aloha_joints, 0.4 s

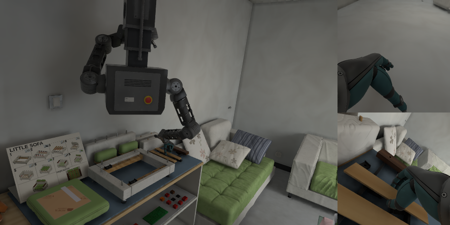R joints -10 30 -22 90 -15 -66 92, 390 -382 46, -1 0 -100, 55 -83 -1, 33, tips 15 23 124, 23 70 125, 6 70 125, -10 41 57. L joints 133 -8 -84 67 57 -89 19, 529 -138 911, 67 51 -54, -71 65 -27, 96, tips 15 12 123, 21 -106 124, 4 -106 125, -13 -107 122. Torso joints 583. Base. Camera -1275 223 864, 91 -32 -25, -31 -95 9
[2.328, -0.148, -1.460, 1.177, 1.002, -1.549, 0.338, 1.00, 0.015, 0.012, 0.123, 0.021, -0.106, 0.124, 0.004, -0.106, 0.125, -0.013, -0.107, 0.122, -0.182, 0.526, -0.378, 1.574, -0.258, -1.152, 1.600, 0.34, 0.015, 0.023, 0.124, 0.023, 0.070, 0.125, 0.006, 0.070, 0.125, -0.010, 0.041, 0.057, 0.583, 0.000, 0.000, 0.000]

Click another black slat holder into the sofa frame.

[2.328, -0.147, -1.460, 1.178, 1.002, -1.550, 0.338, 1.00, 0.015, 0.012, 0.123, 0.021, -0.106, 0.124, 0.004, -0.106, 0.125, -0.013, -0.107, 0.122, -0.252, 0.520, -0.385, 1.726, -0.292, -1.257, 1.611, 0.18, 0.017, 0.044, 0.118, 0.022, 0.059, 0.123, 0.006, 0.060, 0.122, -0.010, 0.043, 0.056, 0.583, 0.000, 0.000, 0.000]
